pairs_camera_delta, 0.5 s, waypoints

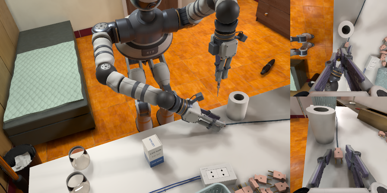R 283 98 962, 90 37 23, -3 58 -81, 40. L 270 -82 876, 11 74 66, 36 59 -72, 10. Camera 766, -11 -74 -66

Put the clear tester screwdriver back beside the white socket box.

R: position x=-24 y=-21 z=-14 rotation rx=-1.1 ry=+1.8 rz=+0.4 grip=-10 | L: position x=-4 y=+4 z=-2 rotation rx=+1.1 ry=+7.6 rz=+6.8 grip=-10
